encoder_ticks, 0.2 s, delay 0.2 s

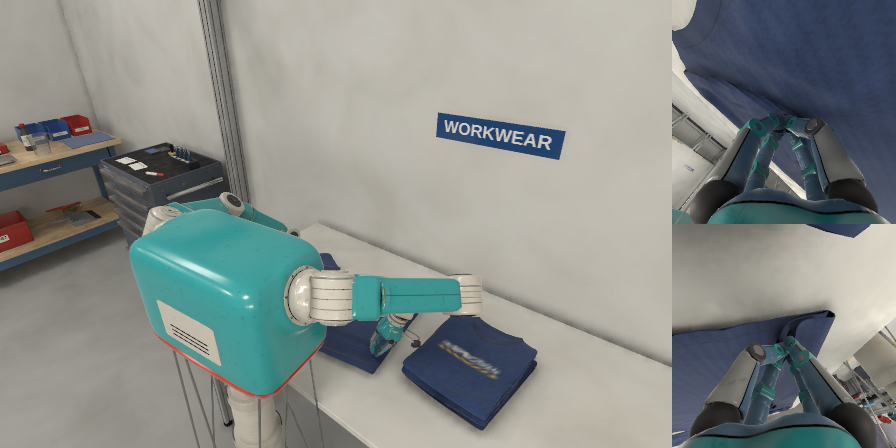R joints 62 52 -98 94 106 -49 -95, 347 -211 35, -30 33 -90, -63 63 44, 0, tips 0 -2 121, 8 0 128, 0 11 127, -6 0 127. L joints 70 33 -109 51 -59 79 33, 426 294 34, -52 2 -85, 84 21 -51, 2, tips 0 7 123, 5 0 123, 0 -9 125, -10 0 124. Torso joints 559. Base. Camera -490 -671 1014, 71 51 -48, 56 -83 -4
2755,2638,930,3113,3256,1490,971,0,0,-2,121,8,0,128,0,11,127,-6,0,127,2843,2427,809,2627,1373,2942,2426,2,0,7,123,5,0,123,0,-9,125,-10,0,124,559,0,0,2048

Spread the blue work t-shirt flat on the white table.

2755,2638,930,3113,3256,1490,971,3,0,-14,122,13,0,122,0,15,122,-13,0,122,2843,2427,809,2626,1373,2942,2426,8,0,19,123,15,0,122,0,-16,122,-16,0,122,559,0,0,2048
